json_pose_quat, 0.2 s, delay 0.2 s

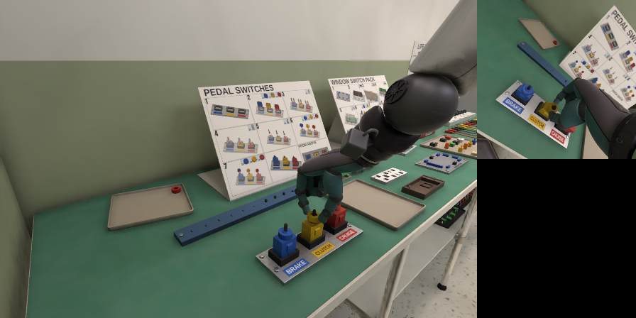R 361 -217 72, 0 1 -100, 96 -28 0, 8, tips 15 32 124, 15 64 125, 6 45 63, -11 43 56, -22 42 51. Base. Camera 265 191 330, 50 -78 -36, -84 -54 0
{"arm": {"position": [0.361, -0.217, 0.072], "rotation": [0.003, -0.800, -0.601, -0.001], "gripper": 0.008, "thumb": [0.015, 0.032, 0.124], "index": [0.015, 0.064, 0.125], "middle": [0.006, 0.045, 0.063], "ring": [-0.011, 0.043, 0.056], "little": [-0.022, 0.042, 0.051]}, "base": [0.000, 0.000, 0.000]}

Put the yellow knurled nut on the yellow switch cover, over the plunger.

{"arm": {"gripper": 0.014, "thumb": [0.007, 0.028, 0.124], "index": [0.022, 0.067, 0.125], "middle": [0.006, 0.045, 0.066], "ring": [-0.010, 0.041, 0.059], "little": [-0.022, 0.041, 0.053]}}
